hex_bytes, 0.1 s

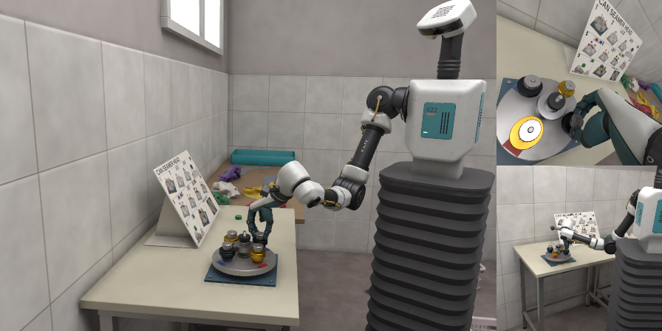R 47 432 1088, 1 100 0, -73 0 68, 23, tips 14 28 124, 24 66 125, 6 66 125, -10 42 56, -22 42 51. Base. Camera 1379, 0 20 98, 100 -2 0

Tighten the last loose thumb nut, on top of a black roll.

7FA8017FD809806807EA3800800800800800800800800800800800800800800800800800800
